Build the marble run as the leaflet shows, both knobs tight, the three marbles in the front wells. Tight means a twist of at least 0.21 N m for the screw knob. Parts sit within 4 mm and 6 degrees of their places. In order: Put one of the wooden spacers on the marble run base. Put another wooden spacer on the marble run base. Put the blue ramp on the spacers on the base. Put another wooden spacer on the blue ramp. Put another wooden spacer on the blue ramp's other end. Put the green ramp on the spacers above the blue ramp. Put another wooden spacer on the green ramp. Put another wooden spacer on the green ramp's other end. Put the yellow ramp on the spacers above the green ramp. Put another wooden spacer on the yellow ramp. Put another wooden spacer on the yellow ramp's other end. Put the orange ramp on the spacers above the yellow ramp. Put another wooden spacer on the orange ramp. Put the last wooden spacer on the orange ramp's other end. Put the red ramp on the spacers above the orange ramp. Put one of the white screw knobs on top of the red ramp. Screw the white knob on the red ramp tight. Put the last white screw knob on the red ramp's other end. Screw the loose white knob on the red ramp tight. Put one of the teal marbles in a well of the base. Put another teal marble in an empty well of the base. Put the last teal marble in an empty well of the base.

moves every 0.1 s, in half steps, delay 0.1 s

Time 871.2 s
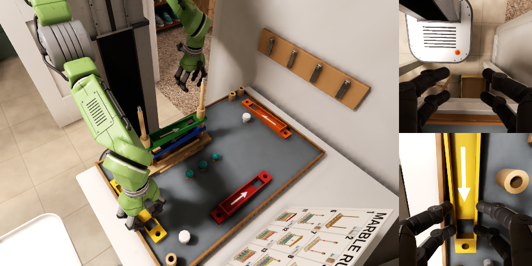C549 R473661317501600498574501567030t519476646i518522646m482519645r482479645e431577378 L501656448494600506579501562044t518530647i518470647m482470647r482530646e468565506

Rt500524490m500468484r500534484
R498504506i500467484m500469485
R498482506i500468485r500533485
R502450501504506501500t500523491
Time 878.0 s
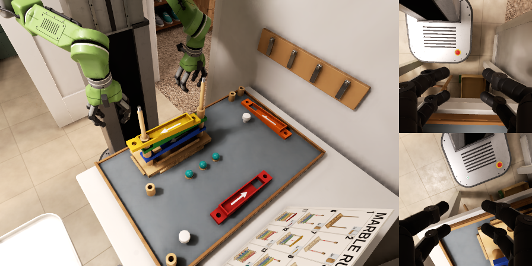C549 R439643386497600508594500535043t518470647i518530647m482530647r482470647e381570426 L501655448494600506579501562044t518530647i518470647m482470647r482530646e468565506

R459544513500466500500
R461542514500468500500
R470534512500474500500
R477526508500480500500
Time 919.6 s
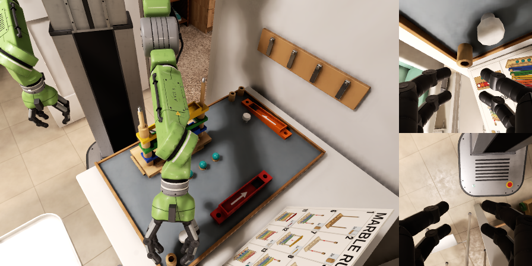C549 R385660399498600509595500530044t518470646i518530647m482530646r482470647e354571458 L493649290498577436600500497039t518528646i518473647m482472646r482528647e480582403

hold
L498514491
L497528482
L496534484
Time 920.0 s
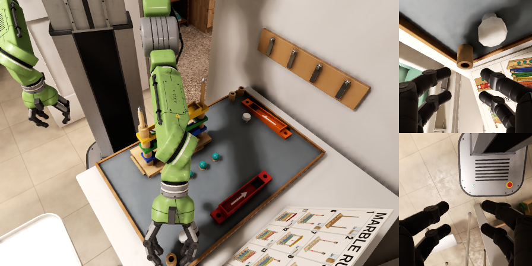C549 R385660399498600508595500530044t518470646i518530647m482530646r482470647e354571458 L493652288498577436600500497039t518528646i518473647m482472646r482528647e480581402

L498532493
L498520499498500499500
hold
hold
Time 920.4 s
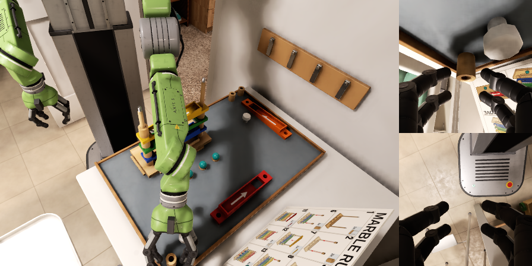C549 R385660399498600509595500530044t518470646i518530647m482530646r482470647e354571458 L492657286498576436600500497039t518528646i518473647m482472646r482528647e480579397

Lt500498500i500503500m500502500r500497500
Lt500492500i500508500m500508500r500492500
Lt500488500i500512500m500511500r500488500
Lt500490500i500510500m500511500r500489500
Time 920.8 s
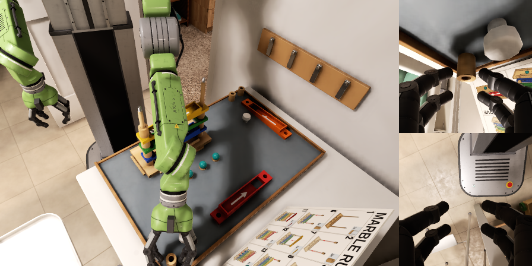C549 R385660399498600509595500530044t518470646i518530647m482530646r482470647e354571458 L492657286498576436600500497030t518523647i518477647m482476646r482524647e480579397

Lt500497499i500506499m500505499r500494499
Lt500494497i500511496m500509497r500491496
Lt500489495i500517493m500513494r500487494
Li500515494
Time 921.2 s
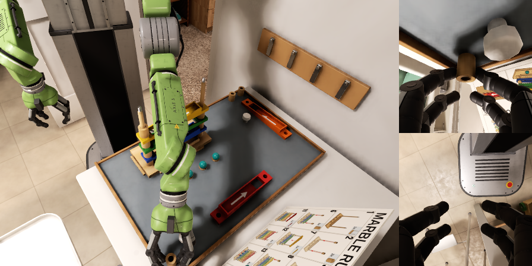C549 R385660399498600509595500530044t518470646i518530647m482530646r482470647e354571458 L492657286498576436600500497020t518518646i518482646m482487645r482513644e480579397

Lt500488496i500516494m500509497r500492497
Lm500504499
hold
hold
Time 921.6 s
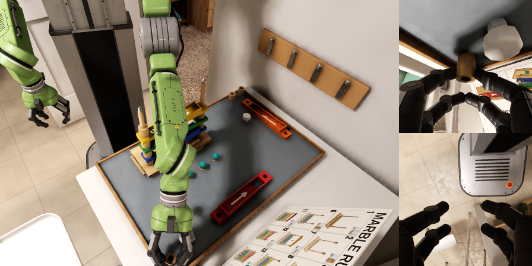C549 R385660399498600509595500530044t518470646i518530647m482530646r482470647e354571458 L492657286498576436600500497019t518517646i518483646m482493642r482506642e480579397

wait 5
L501472504
L502446509
L505430528499492502500
L508428552499482502500
